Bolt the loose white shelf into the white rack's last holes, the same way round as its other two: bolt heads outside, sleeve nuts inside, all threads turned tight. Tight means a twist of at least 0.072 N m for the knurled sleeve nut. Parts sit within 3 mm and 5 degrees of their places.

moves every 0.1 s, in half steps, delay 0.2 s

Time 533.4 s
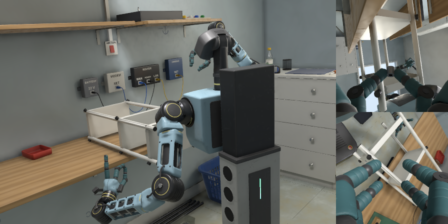C513 R532534639446575460416447513029t518478631i519523631m481522631r481477631e609554666 L437633573523452585474413458112t519592615i519408615m481486631r481510631e490628507

R502558499e500558500 L502558499e500558500
R502556499e500558500 L502556499e500558500
R503558500e500558500 L502558499e500558500
R503558500e500558500 L502558499e500558500
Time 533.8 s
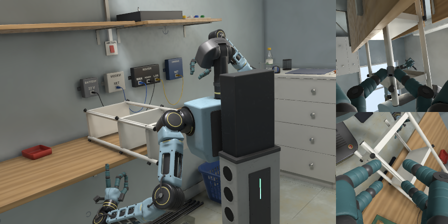C513 R532544639446575460416447513029t518478631i519523631m481522631r481477631e609564666 L437643573523452585474413458112t519592615i519408615m481486631r481510631e490637507

R503556497e500558500 L502556499e500558500
R503556497e500556500 L502556499e500558500
R502556499e500556500 L500554500e500558500
R502558499e500558500 L500558500e500558500
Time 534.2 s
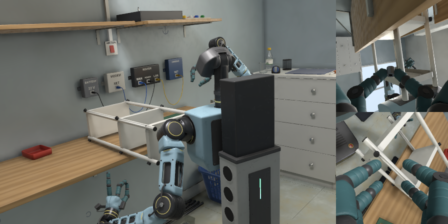C513 R532553639446575460416447513029t518478631i519523631m481522631r481477631e609572666 L437652573523452585474413458112t519592615i519408615m481486631r481510631e490646507

R502556499e500558500 L500556500e500558500
R502556499e500558500 L502556499e500558500
R503556497e500558500 L502554499e502558499
R503556497e497558500 L502556499e502558499
